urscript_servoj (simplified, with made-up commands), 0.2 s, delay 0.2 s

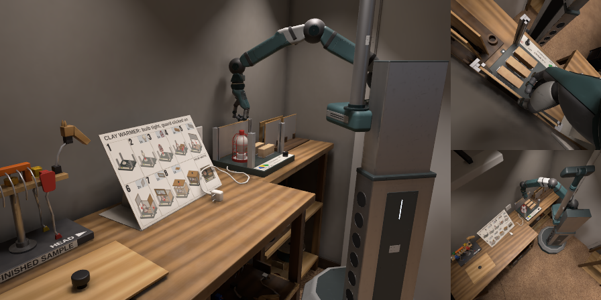R joints -66 50 70 63 -156, 337 560 202, 43 37 -82, -61 -56 -56, 4, tips 16 42 123, 22 59 101, 5 63 107. Torso joints 778. Base. Camera -1205 867 471, 95 -16 -27, -17 -99 0
servoj([-1.1554, 0.8729, 1.2209, 1.0970, -2.7183])
rq_move(244)
set_thumb([0.016, 0.042, 0.123])
set_index([0.022, 0.059, 0.101])
set_middle([0.005, 0.063, 0.107])
set_torso([0.778])
set_base([0.000, 0.000, 0.0000])

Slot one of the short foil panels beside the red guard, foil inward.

servoj([-1.0360, 0.6915, 1.4601, 1.0351, -2.3798])
rq_move(240)
set_thumb([0.015, 0.041, 0.123])
set_index([0.022, 0.060, 0.101])
set_middle([0.005, 0.064, 0.107])
set_base([0.000, 0.000, -0.0001])
